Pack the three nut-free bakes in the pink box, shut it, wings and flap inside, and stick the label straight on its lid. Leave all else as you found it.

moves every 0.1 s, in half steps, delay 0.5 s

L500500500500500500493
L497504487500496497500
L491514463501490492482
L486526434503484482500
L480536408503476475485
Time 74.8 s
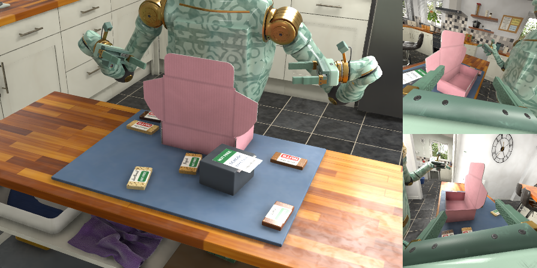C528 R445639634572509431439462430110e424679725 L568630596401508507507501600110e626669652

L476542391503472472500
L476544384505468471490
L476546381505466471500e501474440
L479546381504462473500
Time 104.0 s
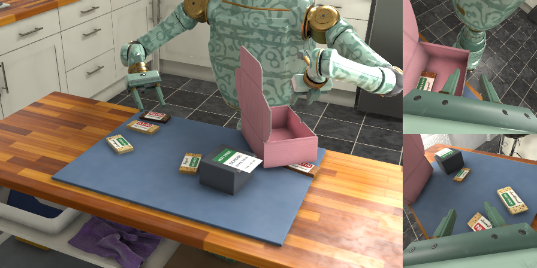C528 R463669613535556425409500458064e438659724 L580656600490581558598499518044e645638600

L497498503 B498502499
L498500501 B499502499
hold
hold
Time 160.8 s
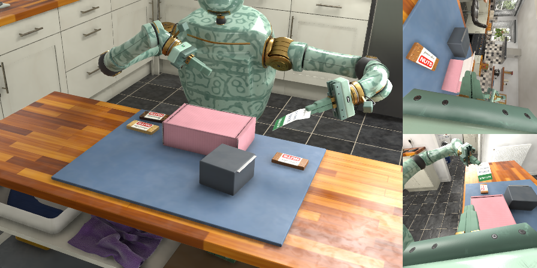C528 R510639617583545467469488406000e421654677 L580649573408526471469405511000e648648658

R500500500 B484458565
B486463556
B488470546
B490478535
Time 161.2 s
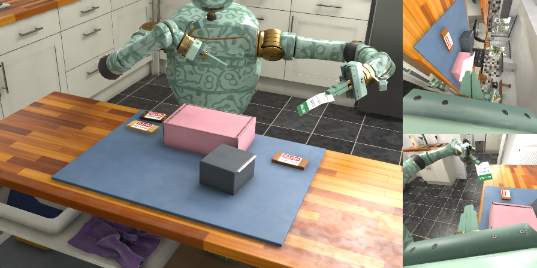C528 R523639630588545487491488401000e423654668 L601648603417526451468405504000e648648702

B493486523
B497494510
hold
hold
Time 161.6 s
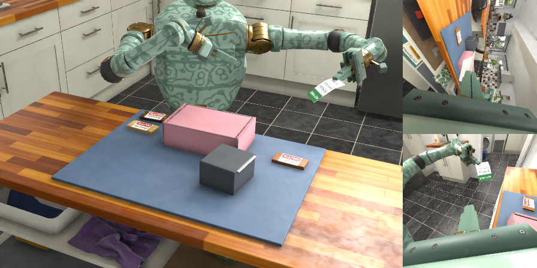C528 R531639643589545504511488401000e425654660 L613648631428526436467405498000e640648737

hold
hold
L498498501
hold
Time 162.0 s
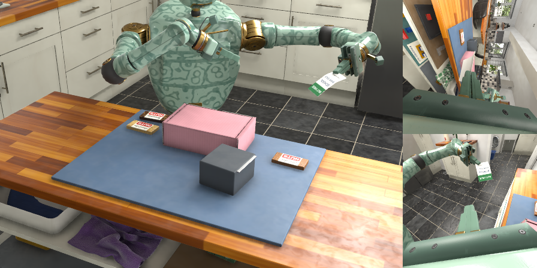C528 R534639649589545511518488402000e427654658 L616648643433526431468405495000e635648750

hold
hold
R486502483501506502500 L483496501489498506500
R471506461503512503500 L464492503480494514500
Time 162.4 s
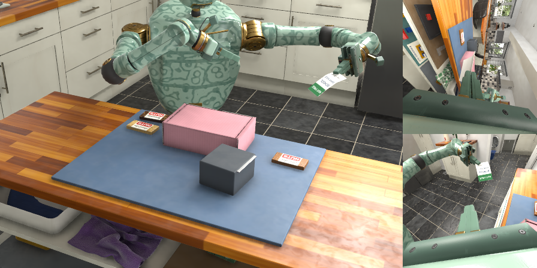C528 R534639648589545511518488402000e427654658 L616648642433526431468405495000e635648750

R455510438504518505500 L443490505468490521500
R443514423505524503500 L428486506460488527500
R434518409507528505500 L417486505455486531500
R431518404505528506500 L412488502457484532500
R431518404505528506500 L401496485467480532500
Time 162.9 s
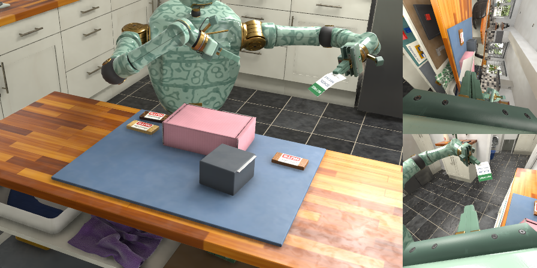C528 R533640647589545510516489402000e426654658 L615648642433524430469405498000e635649751

R431518404506530508500 L391504467478476533500
R429518403506530508500 L389512448493476529500
R429516406505528506500 L390516437506476526500
R433516410505528506500 L392520433515476522500
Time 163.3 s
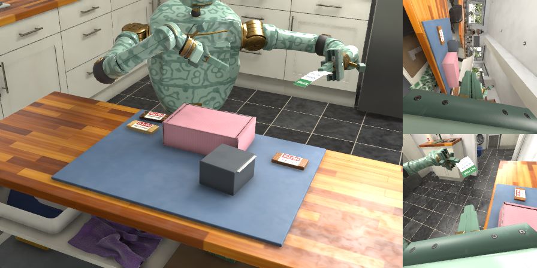C528 R522643631588548497501493400000e418654660 L601646643437492422486403521000e633662758

R439514421505526506500 L392520433519476518500
R454510440504520505500 L391518439522476511500e414554377
R469506458501514502500 L386516445524476504500e394548378
R484504480 L381514452526478497500e378538380
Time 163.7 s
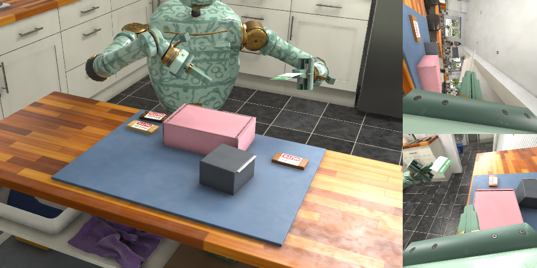C528 R507647611583553482480497402000e412652661 L580647637456466417502407537000e625686749

L380512456528478493500
L381510460528478490500
R501496502500500500500 L380508463527478489500
L387508465525478490500
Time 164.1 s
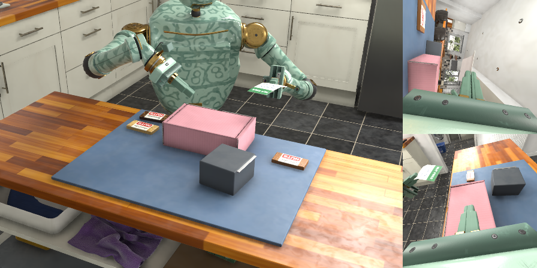C528 R494650595577557470464500407000e411650662 L558651623476472407510404527000e610700725

L395508469524478491500
R500500503 L419506476518484493500
L443504484512490496500
L475502492506494498500
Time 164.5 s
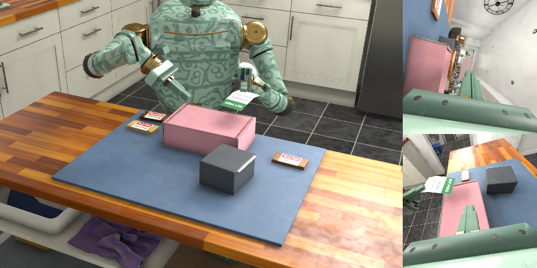C528 R492651592576557468461500408000e411650662 L534654613492490401503401510000e582706702

hold
L501500502
L501500502
R503500500
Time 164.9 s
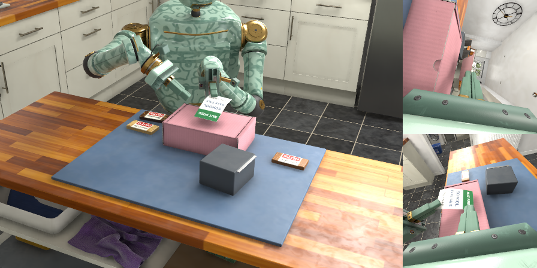C528 R492651592576557468461500408000e411650661 L512656606506506400497400494000e552702691

R518514493 L500506500502498499500
R536532487 L502514499
R552550479 L503522500500496500500
R558556474 L504526502
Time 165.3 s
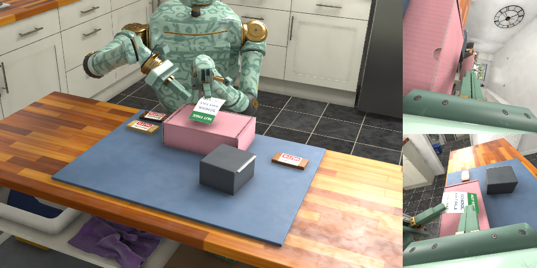C528 R492651592576557468461500408000e411650662 L509656605509509401496400491000e547700690

R548550480 L501526504500498500500
R530540489 L502522506
R512530496 L501516507
R504526499 L502512506
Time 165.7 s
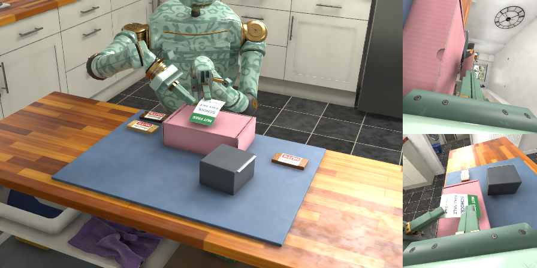C528 R497656590576557468461500408000e414651661 L509658605510509401495401490000e547701691

R501516502
hold
hold
hold
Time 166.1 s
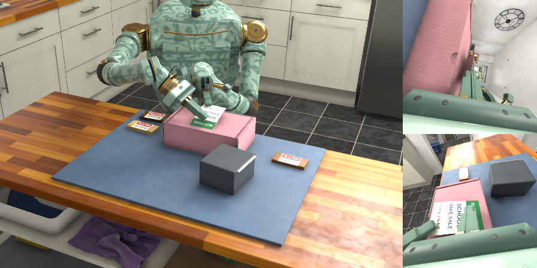C528 R506666586576557468461500408000e423655659 L509663606512509401495401490000e548703693

hold
hold
hold
hold
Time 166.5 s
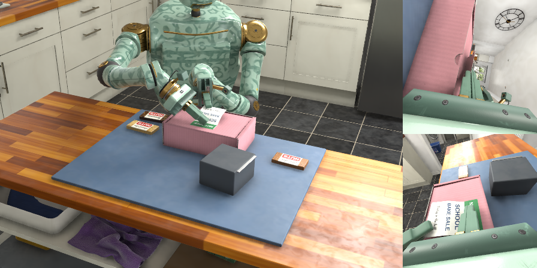C528 R506669586576557468461500408000e423657659 L509665606511509401495401490000e549704694

R500504500 L501492502500498500514
R500506503 L501486504
R508508519 L499486524
R514508537 L497486544500500500508
R520510548 L506476552504500502500e486510511
R522510549 L519462546508500501525e478500505
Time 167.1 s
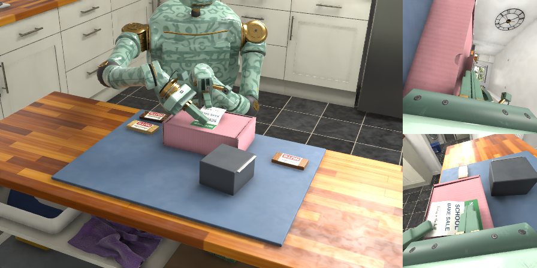C528 R506669586576557468461500408000e423657659 L509665606511509401495401490000e549704694

R524512552 L539452538511500501500e474494500
R524512552 L554452531511500501512
R522510546 L551466528508498501500
R516510536 L537480527
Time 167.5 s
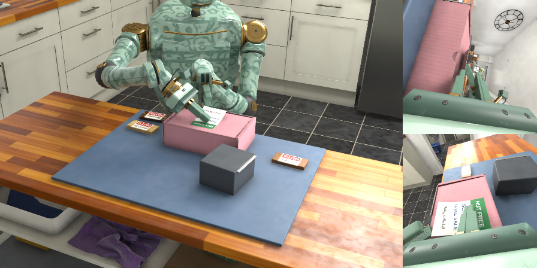C528 R508669591576556467461500408000e421659659 L509662612512510401496401490022e547705695

R503508510 L519492518
R491508479
R484506461
R482506458
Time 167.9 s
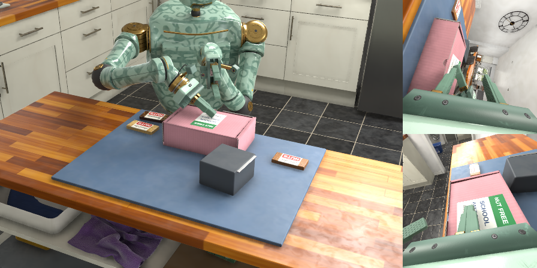C528 R513669601576556467461499408000e418661661 L518652620511517402497402482060e543705696

R480506457
R480506457
R480506457
R482506458
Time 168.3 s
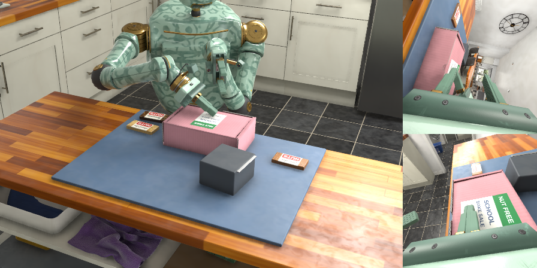C528 R513669601576556467461500408000e417661661 L521651623512518402497402481060e541705697

R481506461
R484502467
R485488484
R484466505501500502510
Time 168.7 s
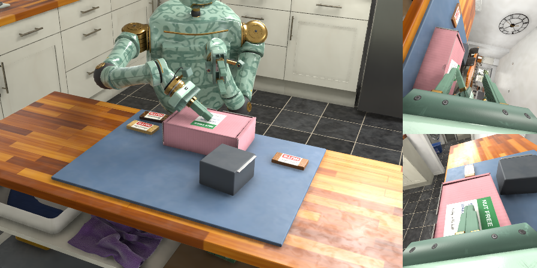C528 R509669592576556468461500408000e419659660 L521651623512518402497402481060e541705697

R471444528
R456438548500500500529
R441444560e427494521
R431452571500500500519
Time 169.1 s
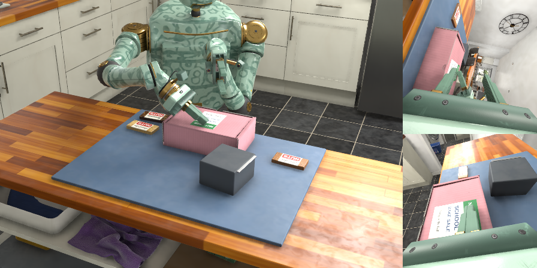C528 R505668585576557468461500408000e423657659 L521651623512518402497402481060e541705697

R426456577
R427456579501498502515
R432458575
R440464566503498500506
